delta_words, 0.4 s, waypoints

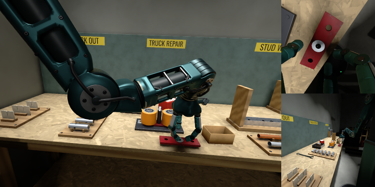R 161 277 430, 0 100 0, -8 0 -100, 52, tips 0 -63 152, 17 10 153, -17 10 153. Base. Camera 335, 1 28 96, 100 -4 0

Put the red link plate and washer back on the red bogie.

R right 1 down 40 away 1 close 1t500500500i500500500m501500500 B500500500
